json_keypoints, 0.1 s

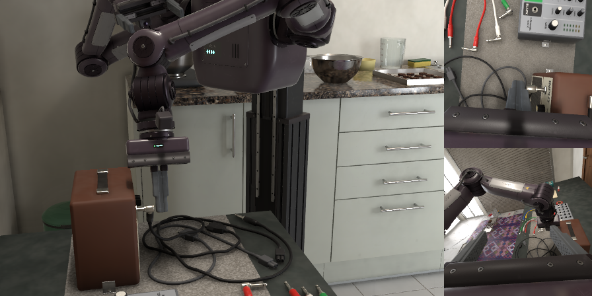R 366 2 451, 31 91 -27, 89 -38 -25, 110. L 582 247 138, 21 29 -93, 81 -59 0, 0. Camera 1161 915 505, -71 -64 -28, -67 74 0
{"right": {"points": [329.1, -108.0, 482.7, 308.4, 26.0, 467.0, 424.4, -22.9, 434.6]}, "left": {"points": [556.8, 212.0, 250.5, 589.9, 241.1, 138.5, 573.7, 252.8, 138.5]}}

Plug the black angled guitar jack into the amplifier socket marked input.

{"right": {"points": [329.3, -108.0, 482.6, 308.5, 26.0, 466.9, 424.6, -22.9, 434.6]}, "left": {"points": [560.6, 208.7, 249.7, 593.8, 237.9, 137.7, 577.6, 249.6, 137.7]}}
